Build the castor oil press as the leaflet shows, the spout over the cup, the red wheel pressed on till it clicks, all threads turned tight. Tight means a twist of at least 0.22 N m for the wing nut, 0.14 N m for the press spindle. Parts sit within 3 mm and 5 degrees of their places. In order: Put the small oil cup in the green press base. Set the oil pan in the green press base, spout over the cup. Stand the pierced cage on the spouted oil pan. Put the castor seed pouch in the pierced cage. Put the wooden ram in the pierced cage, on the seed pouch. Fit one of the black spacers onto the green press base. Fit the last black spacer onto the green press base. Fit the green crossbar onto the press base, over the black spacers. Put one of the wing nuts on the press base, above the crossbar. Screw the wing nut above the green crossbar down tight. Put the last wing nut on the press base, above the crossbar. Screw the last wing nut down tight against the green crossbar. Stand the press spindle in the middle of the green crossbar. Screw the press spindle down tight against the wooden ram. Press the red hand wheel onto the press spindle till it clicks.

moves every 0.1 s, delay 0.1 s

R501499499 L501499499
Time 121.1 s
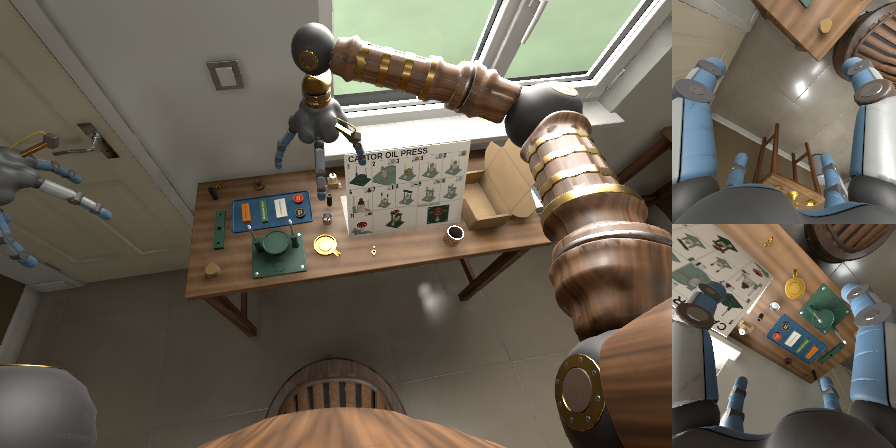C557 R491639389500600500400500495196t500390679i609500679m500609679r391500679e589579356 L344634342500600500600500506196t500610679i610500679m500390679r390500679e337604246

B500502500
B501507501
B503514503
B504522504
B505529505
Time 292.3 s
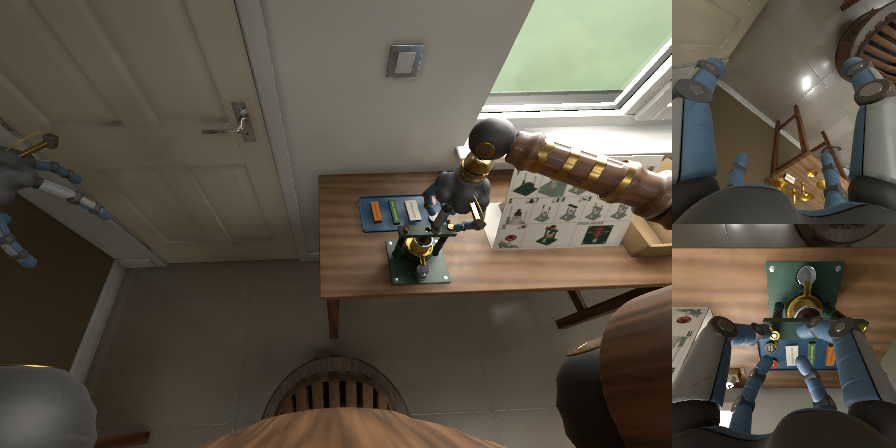C557 R575667362500600500426500567060t500460679i538500679m500539679r461500679e657590300 L343633342500600500600500506196t500610679i610500679m500390679r390500679e336604247

R482500508
R489500516t500502499
R500500519t500504498e494497512
R512500518t500505498
R521499511t500504499
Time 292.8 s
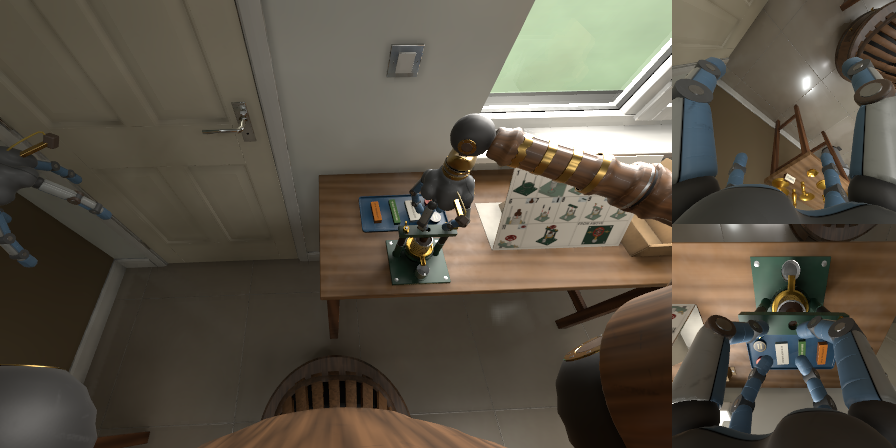C557 R569667368500600499427501568060t500459679i538500679m500539679r461500679e654590307 L343634342500600500600500506196t500610679i610500679m500390679r390500679e337604247

R524500501
R521500490
R514500482t500496501
R503500478
R495501478t500493502
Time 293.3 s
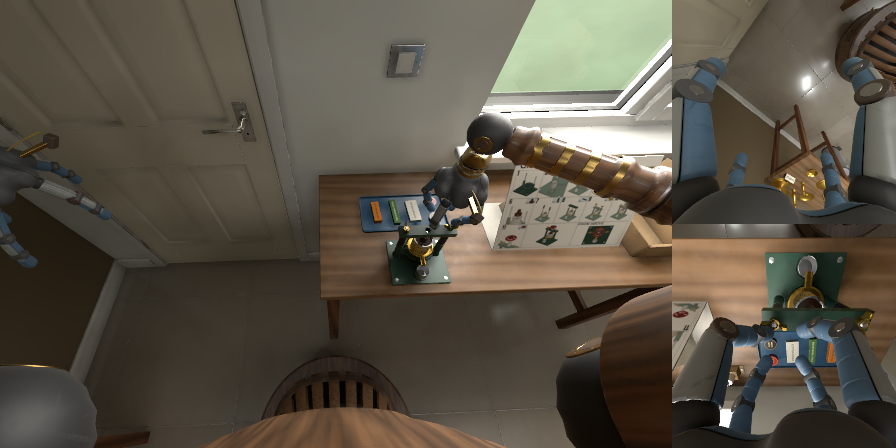C557 R577667365500600500426500568053t500466677i538500679m500539679r461500679e658590299 L343634342500600500600500506196t500610679i610500679m500390679r390500679e336604246

R495501482t500494502e502500496
R501500488t500496502
R510501493t500499501
R516502496t500501500
R513501497t500503499
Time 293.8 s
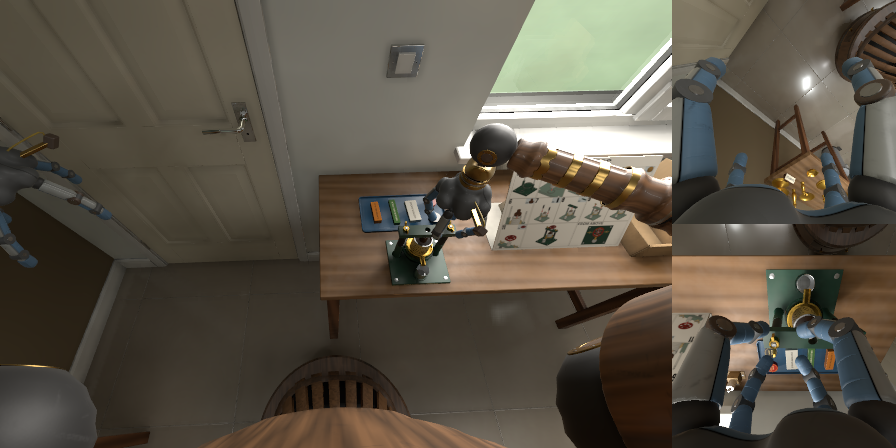C557 R578668359500600500426500567061t500459680i538500679m500539679r461500679e660589294 L343634342500600500600500506196t500610679i610500679m500390679r390500679e337604247

R505500498
hold
hold
hold
Rt500503500i498500500m500497500r503500500
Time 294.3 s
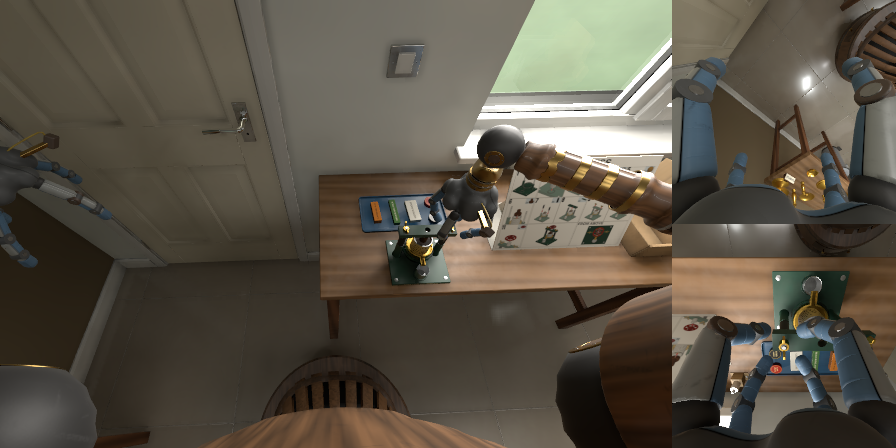C557 R580668359500600500426501568059t500461679i538500679m500539679r461500679e661589293 L343634342500600500600500505196t500610679i610500679m500390679r390500679e337604247

Rt500505500i496500500m500495500r505500500
Rt500505500i496500500m500495500
Rt500505500i496500500m500494500r505500500
Rt500505500i495500500m500494500r505500500
Rt500505500m500494500r505500500
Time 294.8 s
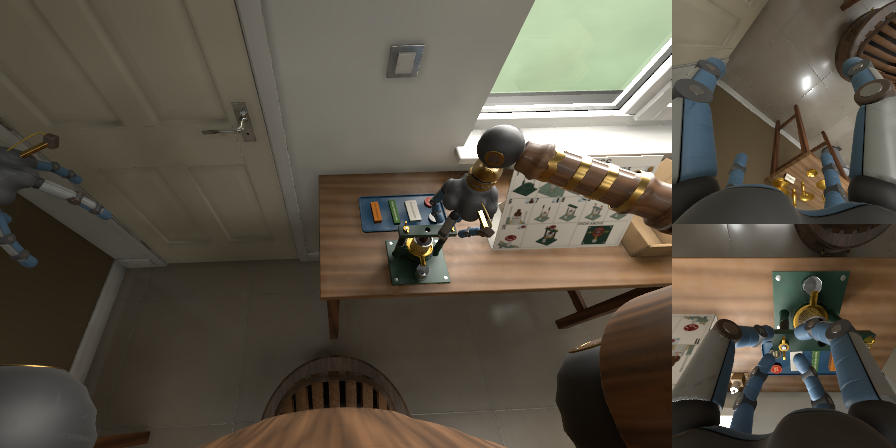C557 R580668359500600500426501568044t500469679i533500679m500532679r468500679e661589293 L343634342500600500600500506196t500610679i610500679m500390679r390500679e337604247

Rt500505500i495500500m500494500r505500500
Rt500505500i495500500m500494500r505500500
Rt500505500i495500500m500494500r505500500
Rt500505500i495500500m500494500r505500500
Rt500505500i495500500m500494500r505500500
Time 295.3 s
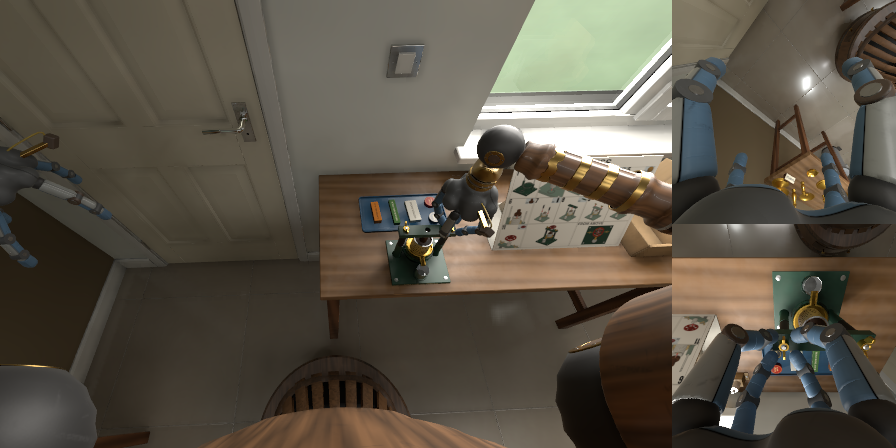C557 R580668359500600500426501568027t500477679i526500679m500523679r475500679e661589293 L343634342500600500600500506196t500610679i610500679m500390679r390500679e337604247

Rt500506500i495500500m500494500r506500500
Rt500506500i495500500m500493499r506500500
Rt500506500i495500500m500493499r506500500
Rt500506500i495500500m500494500r506500500
Rt500501499i494500499m500499499r506500499
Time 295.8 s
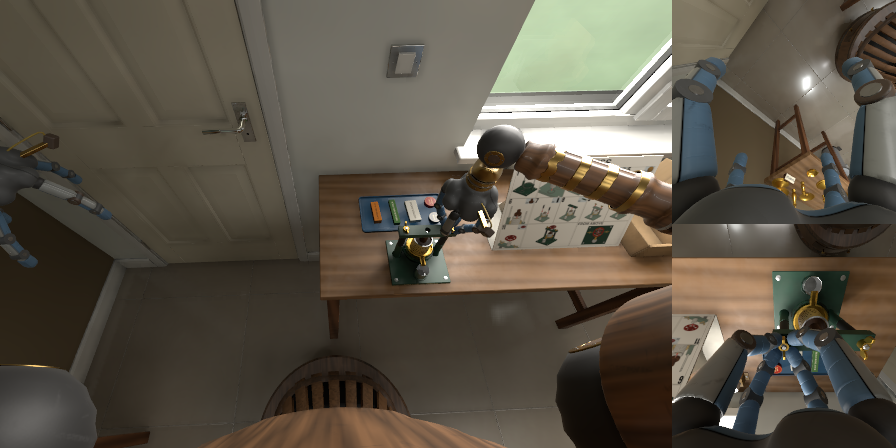C557 R580668359500600500426501568012t500484680i519500679m501516680r483500680e661589293 L343634342500600500600500506196t500610679i610500679m500390679r390500679e337604247

Ri494500500
Ri495500500r501500499
Rt500506497i496500497m499492496r507500496
Rt500511495i488500492m499484493r515500492
Rt500512494i486500490m500482491r517500490
Ri486500492
Rm499484491r516500491
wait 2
R500499499500519500500
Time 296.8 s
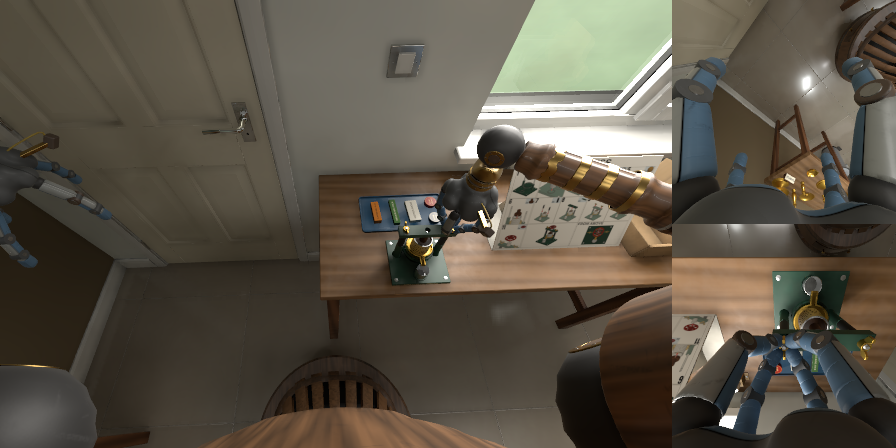C557 R580668359500600500426501568010t500485679i515500678m501515679r485500679e661589293 L343634342500600500600500506196t500610679i610500679m500390679r390500679e337604247

R500499499500538500500
R501500499501545500500t500512494i486500491m498483490r517500491e496519495
R501500499501546500500t500513493i484500490m497481489r519500489
R500499499500545500500t500515492i481501488m496479487r520499488
R500499499500545500500i480502488m495477487e493521497
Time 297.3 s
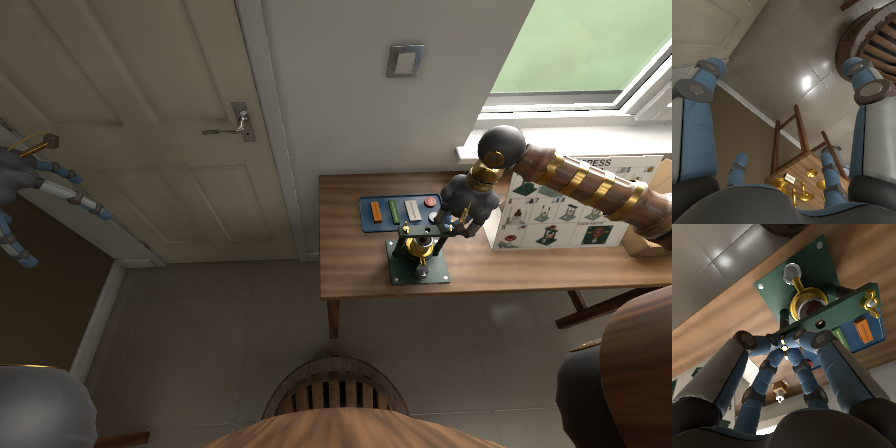C557 R581668359500600500489500599010t500485679i516499678m503515679r486501679e658600290 L343634342500600500600500506196t500610679i610500679m500390679r390500679e337604247

R500500499500545500500r520498488
R500500499500545500500i480502487r519497488
R500499500500545500500e491523496
R499500500501545500500i479503487m492478486r518496489e492519497
R499500500501539500500i479505487m489478486r517496490e498503501
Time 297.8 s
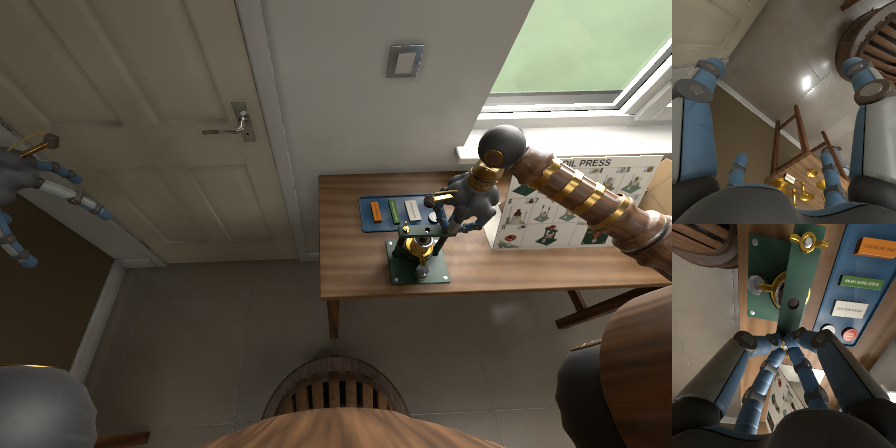C557 R581668359500600499567501574010t500485679i517497679m506515680r488502678e654612287 L343634342500600500600500506196t500610679i610500679m500390679r390500679e336604247

R499500501500530500500e501496504
R499500501500517500500t501516491m486477486r515495491
Rt501515491i477507486r515494491
Rt501515491m484477486r515493491
Rt501515491
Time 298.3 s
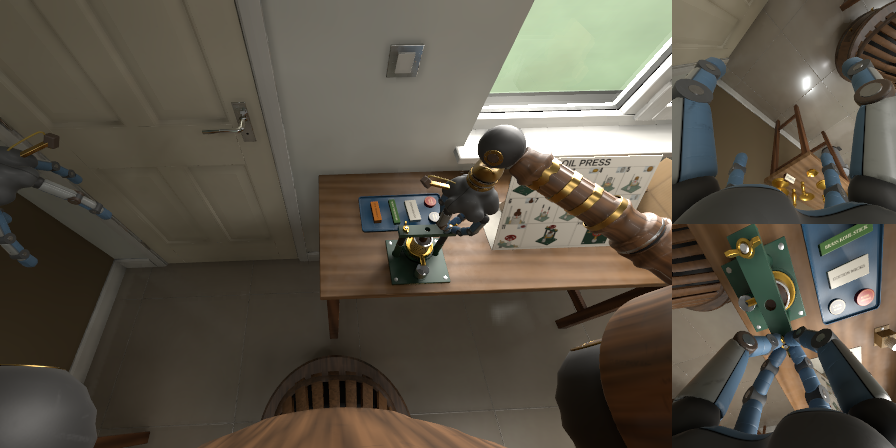C557 R580668359500600499588500547010t500485679i517497679m507515679r489502677e655611287 L343633343500600500600500506196t500610679i610500679m500390679r390500679e336604247

Rt501512493i482504490m492481489r511496493
Rt500504498i494502497m496494497r504498498
Rt500499500i501500500m500501500r499500500
Rt500499500i501500500r499500500
Rt500498500i501500500m499502500r498500500
Rt500497500i502501500m498502500r498499500
Rt500493500i505501499m497507500r493499500
Rt500487500i511503499m495513500r487498501
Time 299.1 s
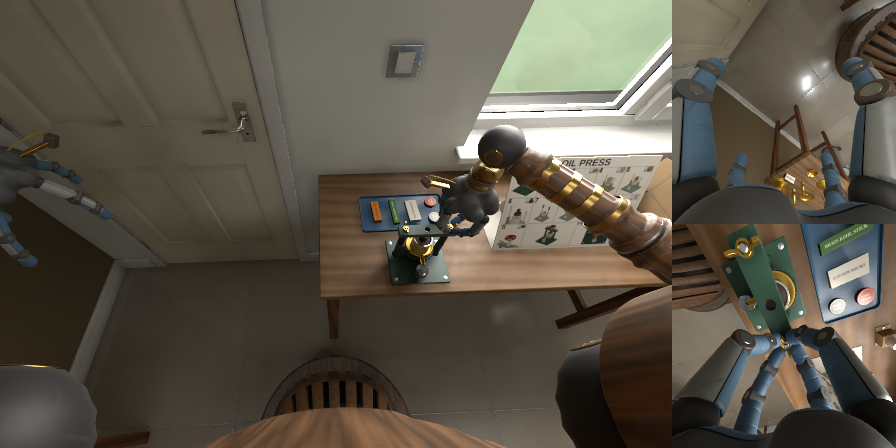C557 R581668359500600499589500546017t500482679i521497679m509518679r485502678e655611287 L343633343500600500600500506196t500610679i610500679m500390679r390500679e336604247

R499499502t500483500i512503500m494517499r486498501
Rt500486499i507502500m492513499r489499501
Rt500496499i501501500m495504500
Rt500503500m498498500
hold
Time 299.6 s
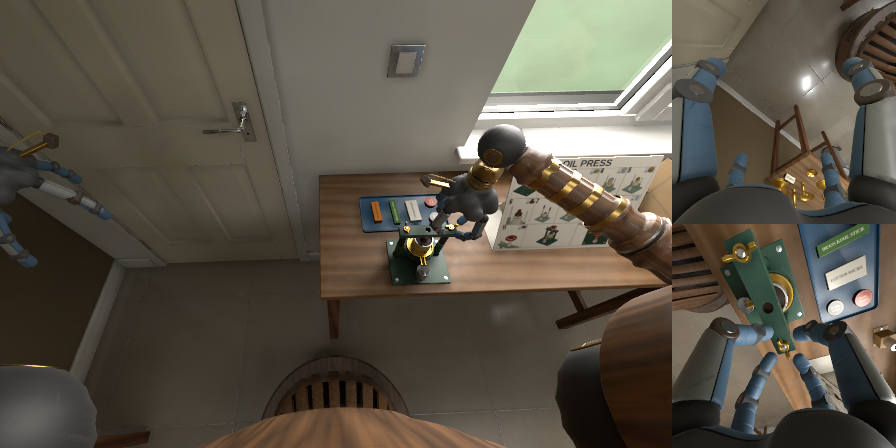C557 R580668359500600499589500546046t500467678i530500679m500532678r471501679e655611287 L343634342500600500600500506196t500610679i610500679m500390679r390500679e337604247

Rm500498500
Rt500501500r500499500
Rt500501500
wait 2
R503487502501500500500t500496500i504500500m500503500r496500500e508476508
R506475507502499500500e511463513
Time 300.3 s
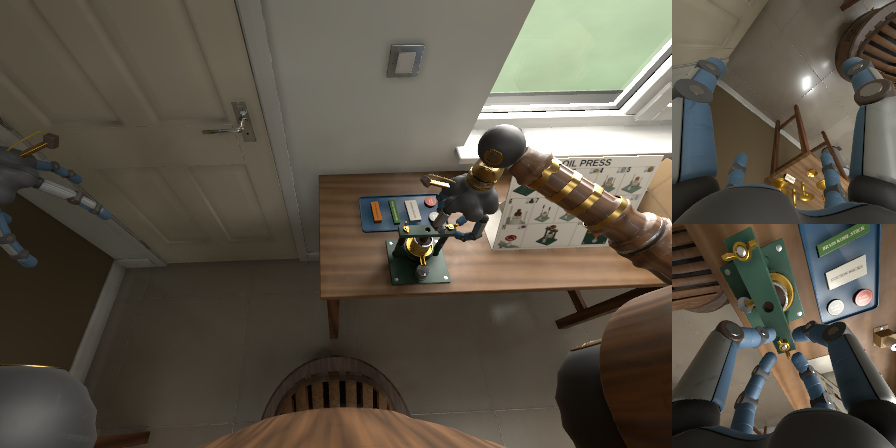C557 R581666359500600500589500546042t500469679i530500678m500531678r470500679e656607288 L343634342500600500600500506196t500610679i610500679m500390679r390500679e337604247

R512471518502497499500e508469513
R518473528503496499500e503478513
R523474536504495499500e502480512
R526476538504495498500e501480513
R527477539505495498500e500480513
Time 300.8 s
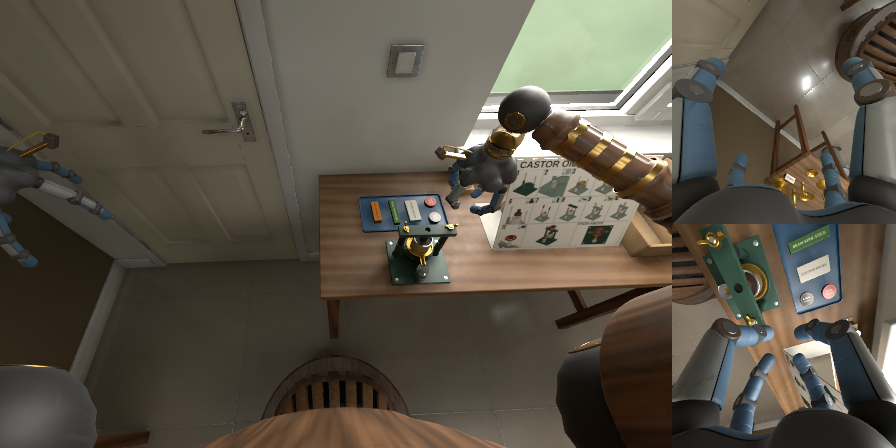C557 R591651376502600506585495552048t500466679i534500678m500533678r467500679e659593295 L343634342500600500600500506196t500610679i610500679m500390679r390500679e337604247

R526478539505495498500e500481512
R527479540505495498500e498481514
R526480540505495498500e497483514
R527484541505495498500e495487515
R528489542505495498500e495491513
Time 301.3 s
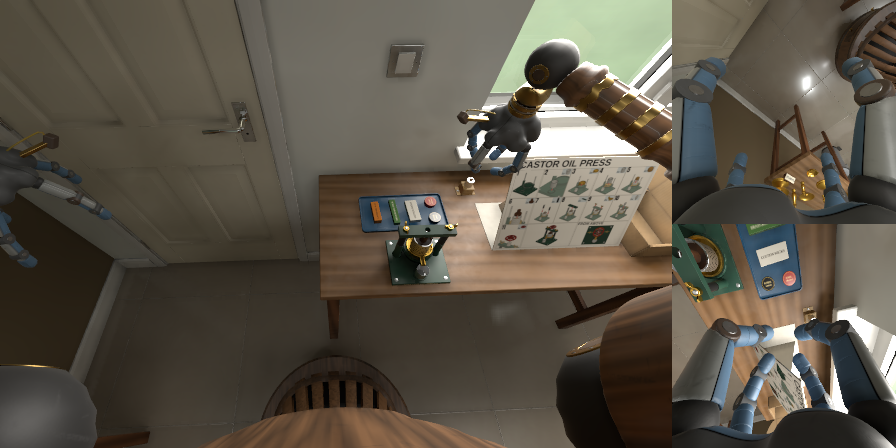C557 R605641399504599514579488560048t500466679i534500678m500533678r467500679e658583302 L343634342500600500600500506196t500610679i610500679m500390679r390500679e337604247

R527499541506495498500e493499513
R526511540506496498500e490511513
R523526534505496498500
R519537527505495498500
R513545519506495498500
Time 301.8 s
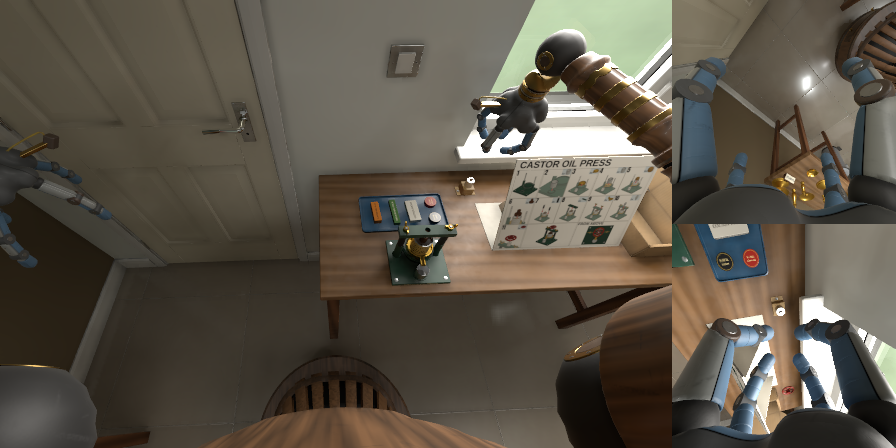C557 R618650419505598522573482566048t500466679i534500678m500533678r467500679e653588307 L343634342500600500600500506196t500610679i610500679m500390679r390500679e337604246

R509547512506495497500e494524497
R505546505505496497500e495522496
R502541501504496498500e496522493
R501535499503497499500e495521495
R500529499503498500500e495517497
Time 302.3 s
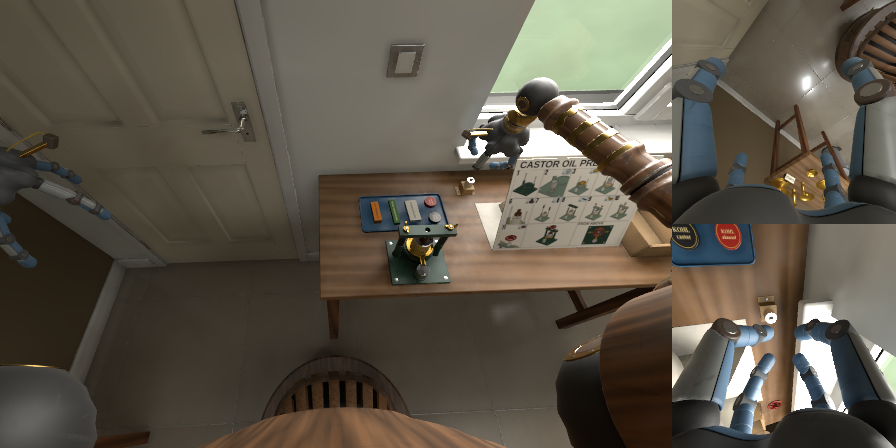C557 R621672424506596529567475569048t500466679i534500678m500533678r467500679e651600305 L343633342500600500600500506196t500610679i610500679m500390679r390500679e336604246

R500522499e496511499
R500516498
R500507498
R500502499
hold
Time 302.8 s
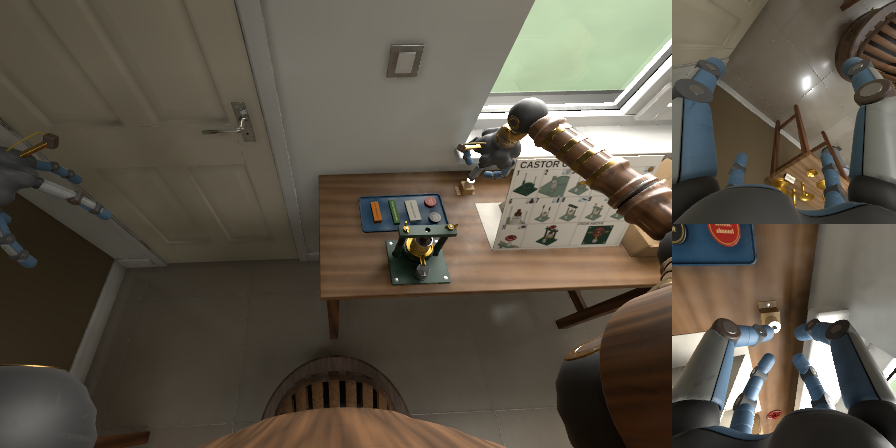C557 R621680424506595531567473570048t500466679i534500678m500533678r467500679e650603304 L343634342500600500600500506196t500610679i610500679m500390679r390500679e336604246

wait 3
R500510498500500499500
R500521498
R499525499
R500523499
R500521499e494508504
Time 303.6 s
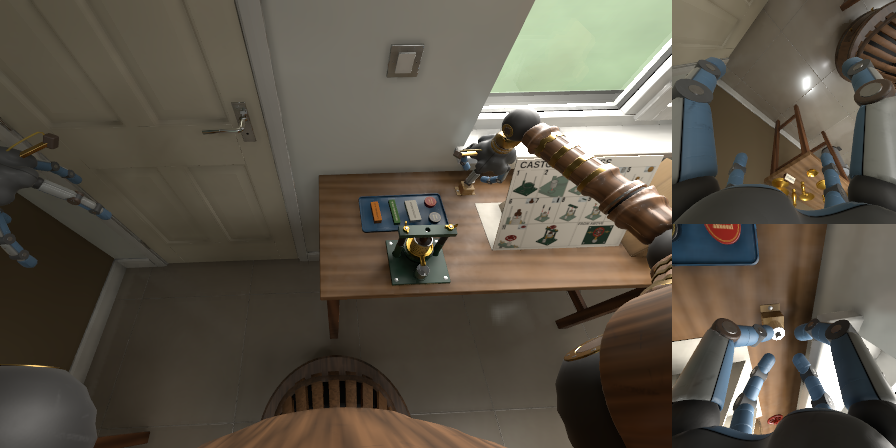C557 R620689424507595530566473570048t500466679i534500678m500533678r467500679e647609303 L343634342500600500600500506196t500610679i610500679m500390679r390500679e336604246

R500518499500500500500e495505504
R501514498
R501510499
R500505499
hold
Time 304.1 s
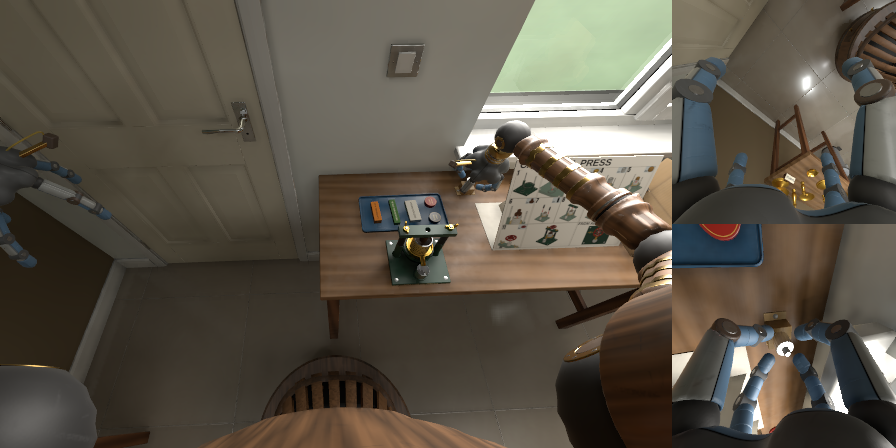C557 R621697424507595530566473570048t500466679i534500678m500533678r467500679e646611304 L343633342500600500600500506196t500610679i610500679m500390679r390500679e336604246

hold
hold
R501499499t500504500i496500500m500496500r505500500
hold
Rt500504500i496500500m500496500r505500500
Rt500504500i496500500m500496500r505500500
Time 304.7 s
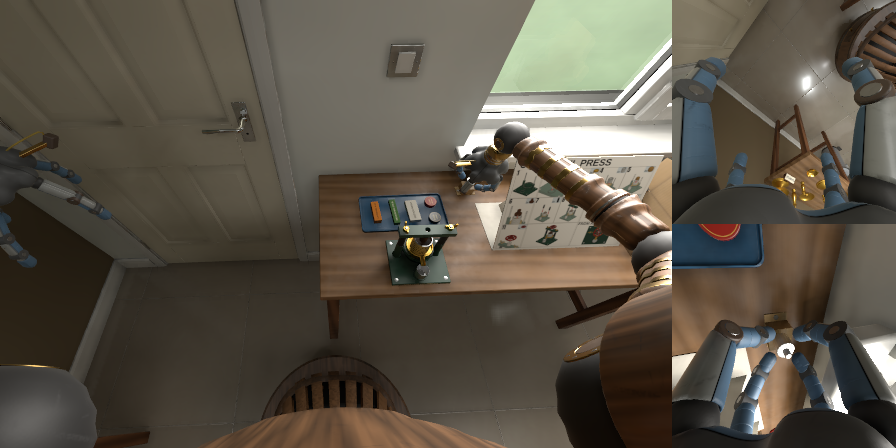C557 R621697424507595530566473570040t500470679i530500679m500530679r471500679e646611304 L343633342500600500600500506196t500610679i610500679m500390679r390500679e336604246

Rt500504500i496500500m500496500r505500500
Rt500504500i496500500m500496500r505500500
Rt500504500i495500500m500495500r505500500
Rt500504500i495500500m500495500r505500500
Rt500504500i495500500m500495500r506500500
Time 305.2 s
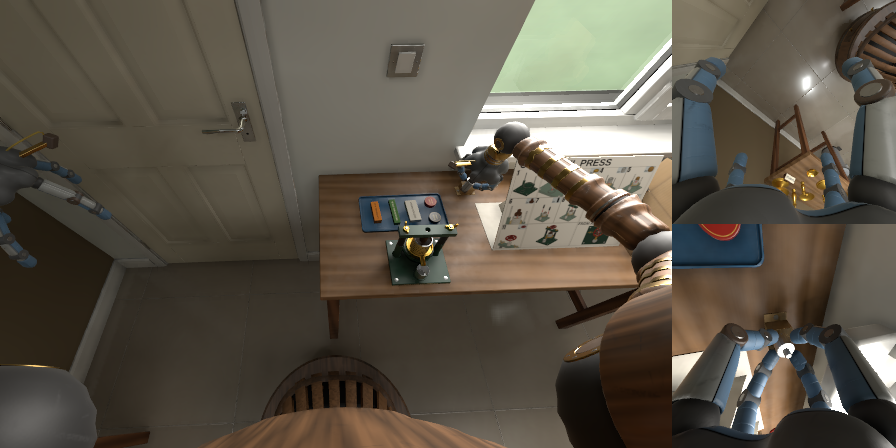C557 R621697424507595530566473570028t500477679i524500679m500524679r478500679e646611304 L343633342500600500600500506196t500610679i610500679m500390679r390500679e336604246

Rt500504500i495500500m500498500r501500499
Rt500501500i498500499m500498499r503500499
Rt500504497i492500495m500491495r510500495
Rt500508495i487500492m500486492r515500492
Ri488500494
Rm500488494
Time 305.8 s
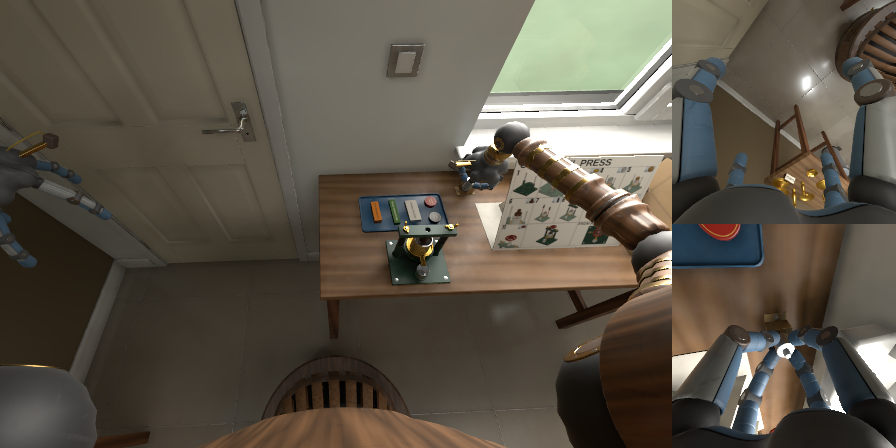C557 R621697424507595530566473570023t500479678i521500678m500521678r480500679e646611304 L343633342500600500600500506196t500610679i610500679m500390679r390500679e336604246

Rm500489495r513501494
hold
hold
R500488499
R500475499
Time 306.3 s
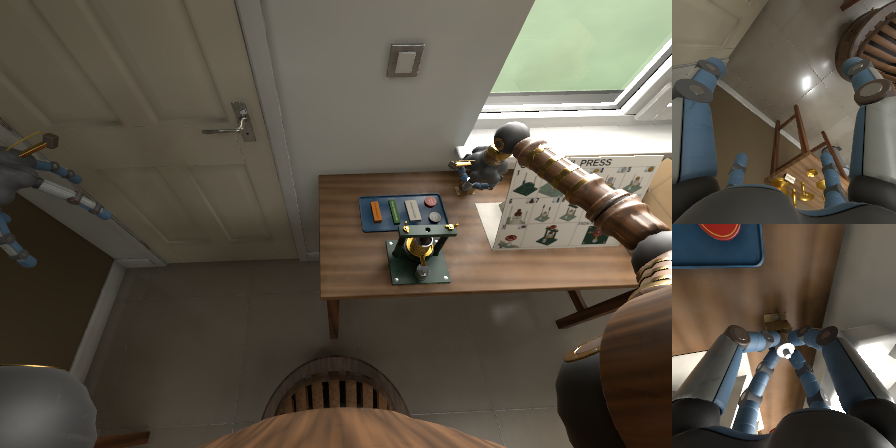C557 R620697424507595530566473570023t500479678i521500678m500521678r480500679e646611304 L343633342500600500600500506196t500610679i610500679m500390679r390500679e336604246

R501464499500496500500t500508496i488501494m499488494r514500492e508482502
R500459498500492500500m499489495r513500493e511477501
R499454497500487500500m499488494r514500492e512475500
R497453495500483500500t500509495i486501493m499486493r516500491e512475499
R496454493500482500500t500510495i484500492m499485492r517500490e512474497
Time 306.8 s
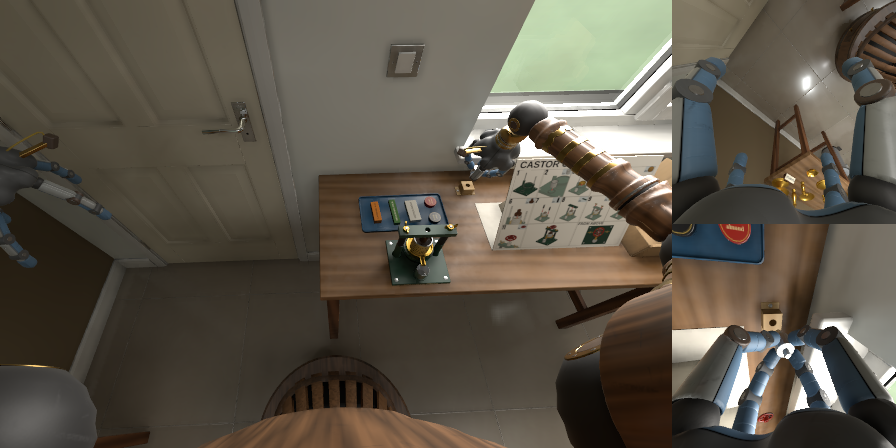C557 R620676423503595531555473579023t500479678i521500678m500521678r480499679e653599302 L343633342500600500600500506196t500610679i610500679m500390679r390500679e336604246

R493456490499482500500t500511494i484500491m500484492r518500490
R489457486499482500500
R486459481499482500500r518501490
R482464477500482500500e509483492
R479469473500482500500e509485490
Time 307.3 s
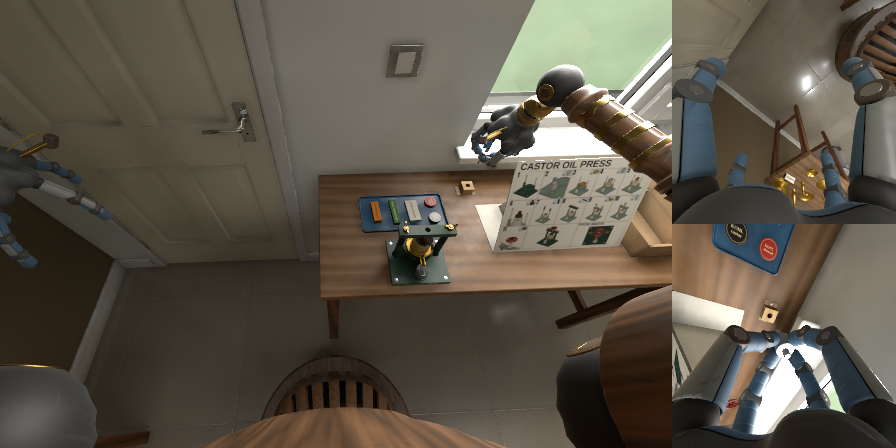C557 R614653416493595530525473593022t500479678i521500678m500521678r480499679e659588297 L343634342500600500600500506196t500610679i610500679m500390679r390500679e336604246

R476476470499482501500e507489491
R474482467499482501500e506493490
R472489466499482500500e506497488
R472493465499482500500e504500490
R471497465499481501500e503502491
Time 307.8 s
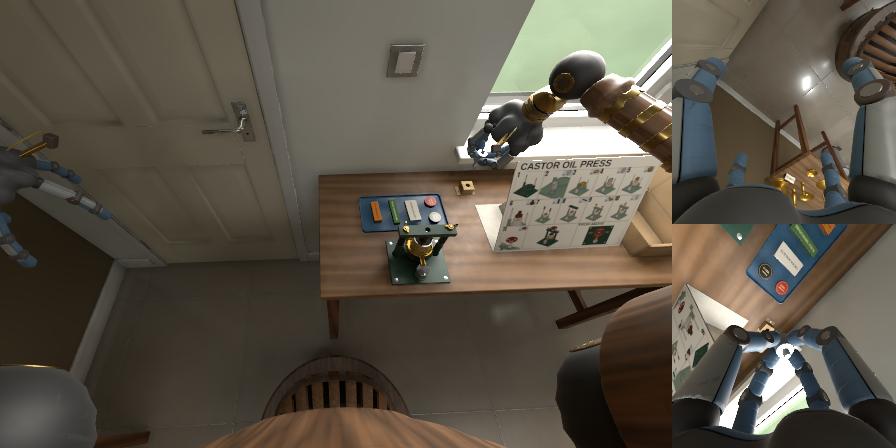C557 R599643399485595526493473596022t500479678i521500678m500521678r480499679e663584290 L343633342500600500600500506196t500610679i610500679m500390679r390500679e336604247

R471501464499482501500e502503492
R470503464499482500500e502504493
R471504464499482500500e501504495
R471505465499482500500e501504496
R471505465499482501500e500503498
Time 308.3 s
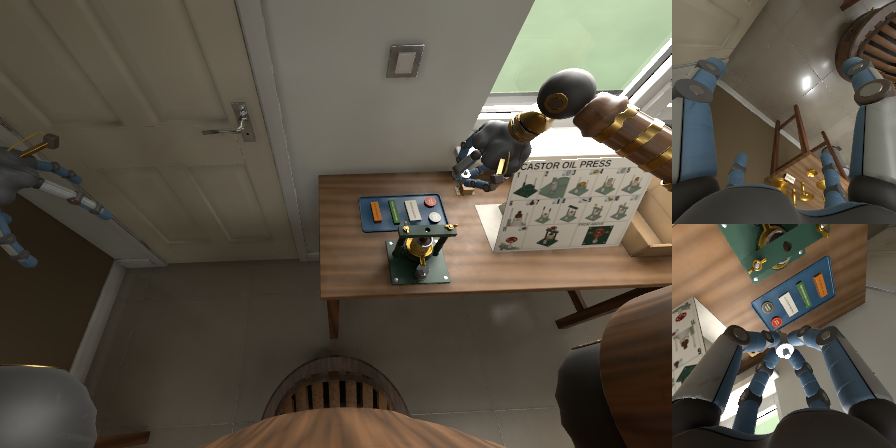C557 R583644379477596518461474588022t500479678i521500678m500521678r480499679e665586285 L343634342500600500600500506196t500610679i610500679m500390679r390500679e336604247

R471506465499482501500e499506499
R472506466499482500500e498506502
R475508469499484500500e498505503
R479511474499486500500
R487514484500490500500
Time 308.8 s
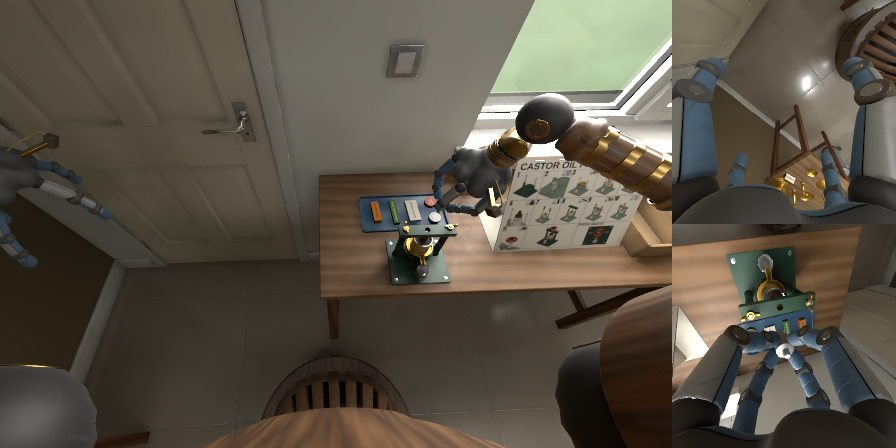C557 R568648361473596509435475572022t500479678i521500678m500521678r480499679e664589285 L343633342500600500600500506196t500610679i610500679m500390679r390500679e337604247

R494517492500495500500
R499516496499498501500
R501512498
R501506499500500500500
hold
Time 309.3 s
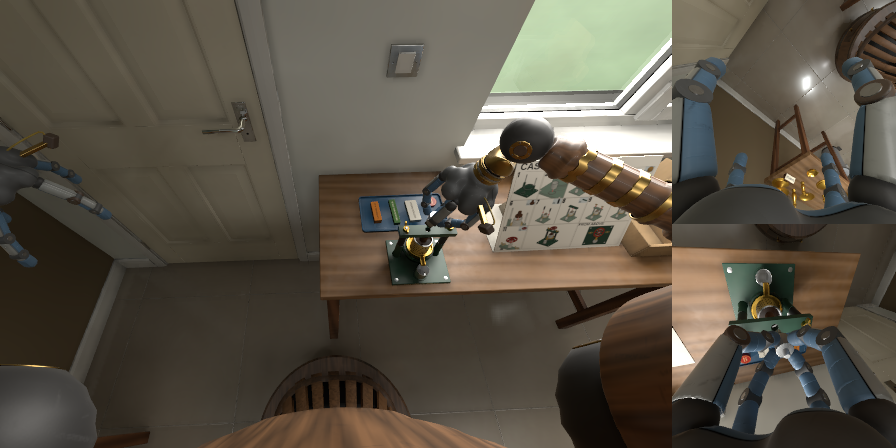C557 R565657358472596507430475567022t500479678i521500678m500521678r480499679e663593284 L343633342500600500600500506196t500610679i610500679m500390679r390500679e336604247

hold
Ri485501492m499485492r519500489
hold
R501501500499500497500
R500504500499500495500
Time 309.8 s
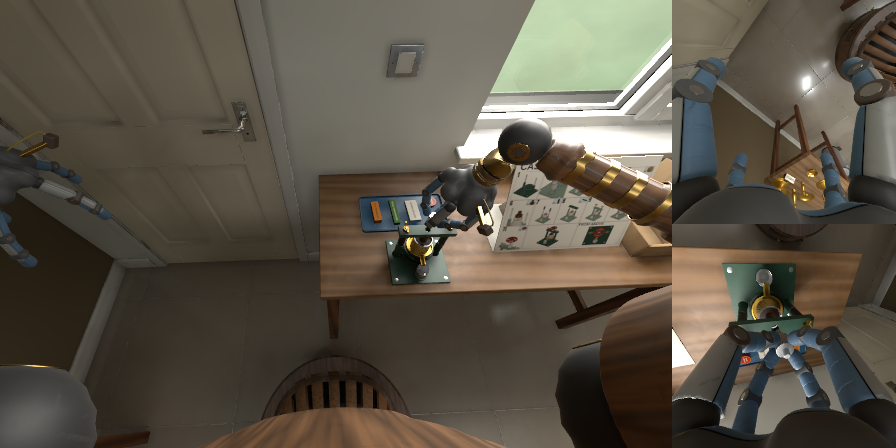C557 R565657358473596507430475567022t500479678i521500678m500521678r480499679e663593285 L343633342500600500600500506196t500610679i610500679m500390679r390500679e336604247

R500506500499500496500
R500506500
R501505499
R501504498
hold
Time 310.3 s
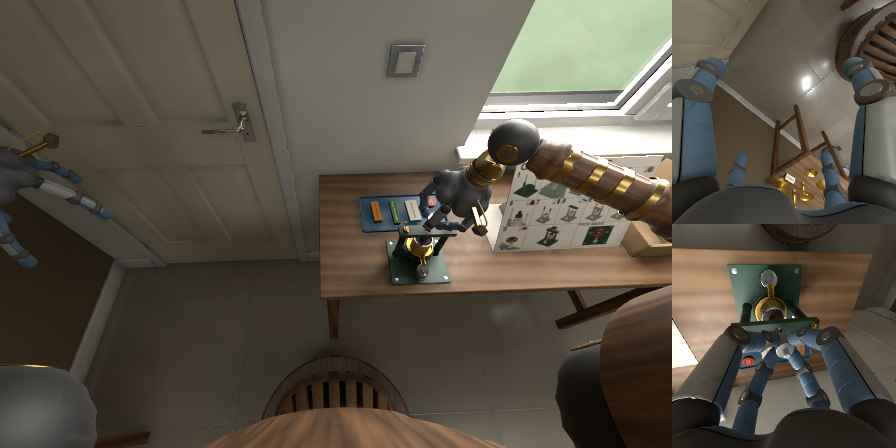C557 R566660358478597505428480567022t500479678i521500678m500521678r480499679e662593288 L343633342500600500600500505196t500610679i610500679m500390679r390500679e337604247

R500500499
hold
hold
R501503499
R501506499
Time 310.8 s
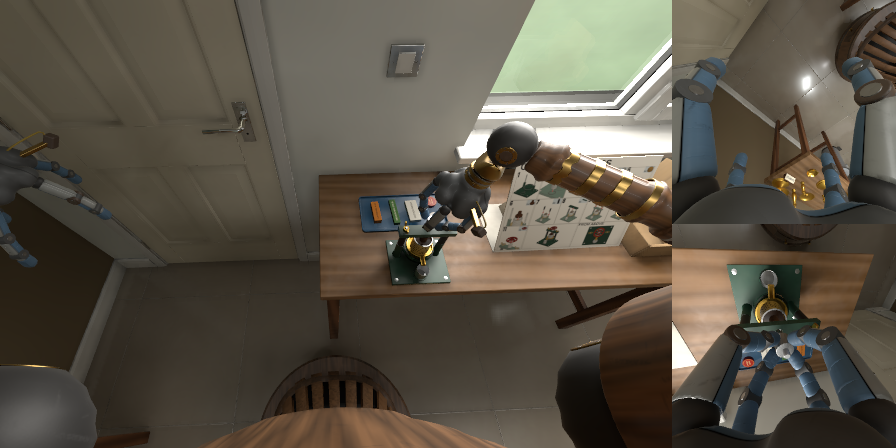C557 R566661358478597505428480567022t500479678i521500678m500521678r480499679e662594288 L343633342500600500600500506196t500610679i610500679m500390679r390500679e337604247

R501506499
R501504499501501500500
R501502499500507500500e500503498
R501501499500514500500
R501501499500517500500
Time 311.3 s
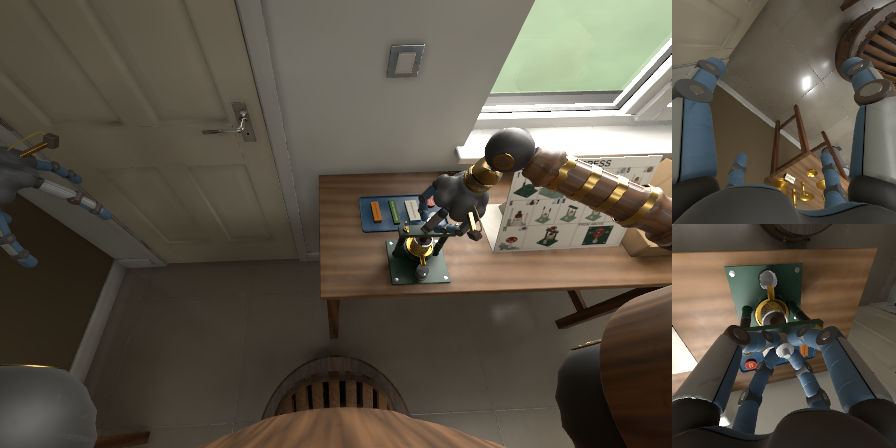C557 R566664359478597508436480574022t500479678i521499678m500520678r480499679e662596286 L343634342500600500600500506196t500610679i610500679m500390679r390500679e337604247

R501501499500517500500
R501501499500518500500e499507497
R501501499500518500500
R500501498500517500500
R500501499500517500500
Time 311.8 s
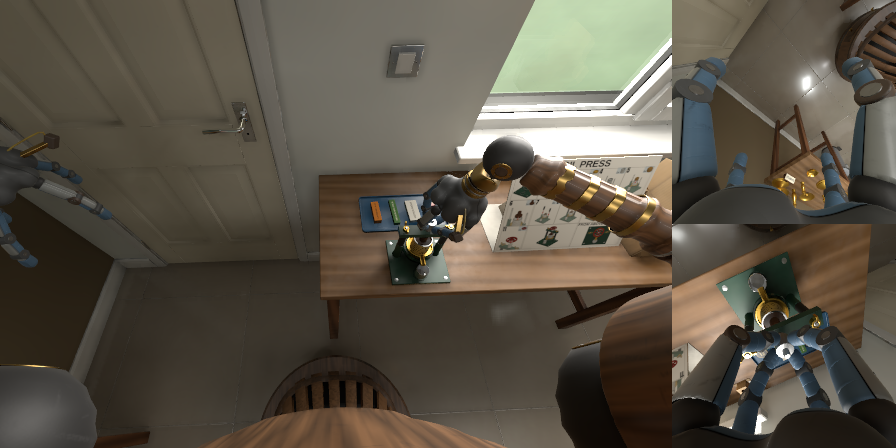C557 R566664358482597514463480591022t500479678i521499678m500520678r480499679e661600284 L343634342500600500600500506196t500610679i610500679m500390679r390500679e337604247

R500501499500518500500
R500501499500518500500t500512494m499486493
R500501499500517500500
R501500499500516500500
R501500499500510500500
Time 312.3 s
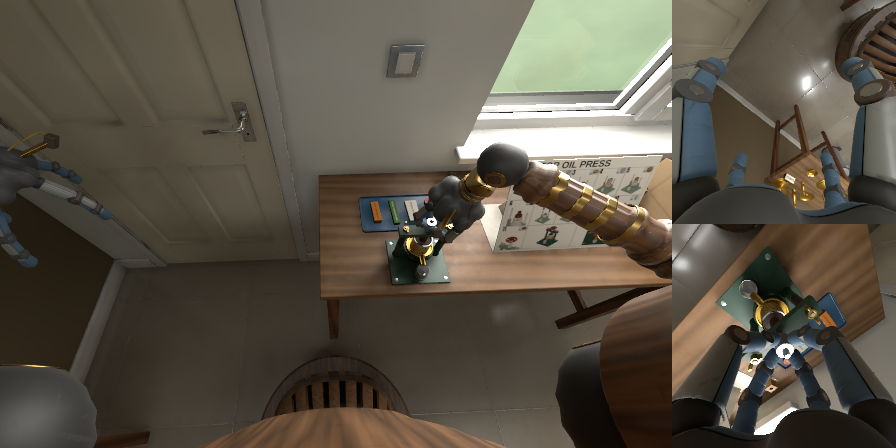C557 R566664358487597519493480598022t500479678i521499678m500520678r480499679e659606283 L343634342500600500600500506196t500610679i610500679m500390679r390500679e337604247

hold
hold
R501501500t500509495i488501494m499489495r514499492
Rt500503498i496500498m500496498r505500497e500498503
Rt500499500i501500500m500501500r499500500
Rt500499500i501500500m500501500r499500500
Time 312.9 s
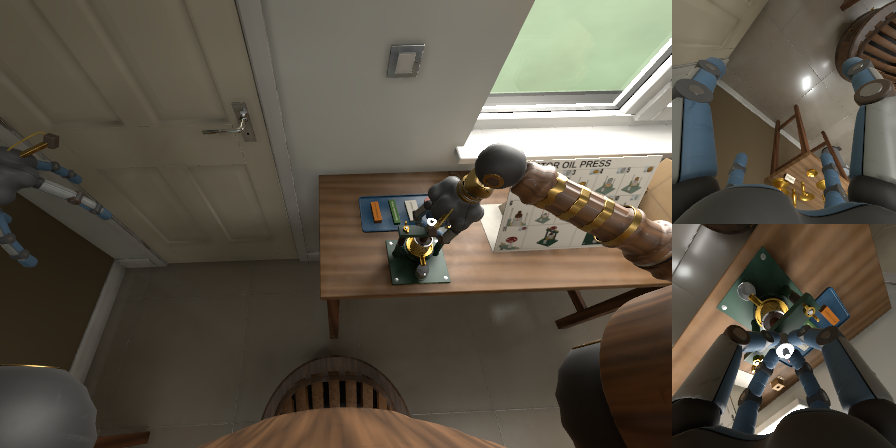C557 R566663358488597520496480598024t500478678i522499678m501521678r479499679e658606284 L343634342500600500600500506196t500610679i610500679m500390679r390500679e337604247

Rt500498500i502500500m500502500r498500500
Rt500498500i502500500m500502500r498500500
Rt500495500i505500500m500506500r493500500
Rt500491500i508501500m500508500r491501500
Rt500494500i506501500
